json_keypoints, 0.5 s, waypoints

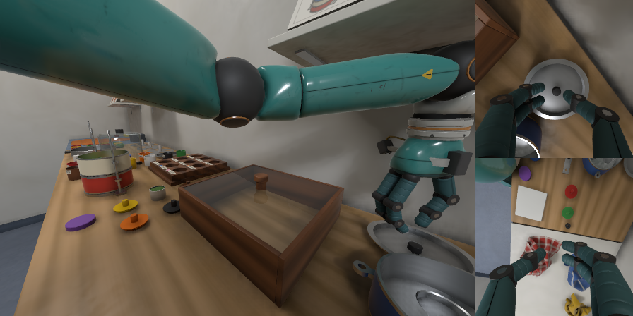R 290 -296 283, -1 0 -100, 97 24 -1, 24, tips 0 -21 145, 12 20 146, -12 20 147. L 563 30 56, 7 -2 -100, 71 -71 6, 28, tips 0 23 146, 12 -22 146, -12 -22 147. Base. Head 46 14. Camera 173 67 230, 68 70 -25, 72 -70 0
{"right": {"points": [290.3, -295.6, 402.7, 268.5, -301.3, 282.8, 310.8, -290.7, 282.5], "thumb": [0.0, -20.9, 145.1], "index": [11.5, 19.8, 146.3], "middle": [-11.5, 19.9, 146.5]}, "left": {"points": [554.8, 32.2, 175.3, 580.0, 13.5, 57.0, 546.2, 47.2, 54.2], "thumb": [0.0, 23.0, 145.7], "index": [11.5, -21.7, 146.4], "middle": [-11.5, -21.9, 146.8]}, "base": [0.0, 0.0, 0.000], "head": [0.800, 0.249]}

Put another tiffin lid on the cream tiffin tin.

{"right": {"points": [290.2, -295.6, 402.7, 268.2, -301.3, 282.8, 311.0, -290.5, 282.6], "thumb": [0.0, -20.6, 145.0], "index": [11.5, 20.7, 146.7], "middle": [-11.5, 20.2, 146.6]}, "left": {"points": [564.0, 12.8, 151.0, 579.4, -2.6, 30.6, 545.6, 31.0, 31.4], "thumb": [0.0, 23.5, 145.7], "index": [11.5, -21.8, 146.4], "middle": [-11.5, -22.2, 146.7]}, "base": [-0.2, -0.1, 0.000], "head": [0.799, 0.249]}
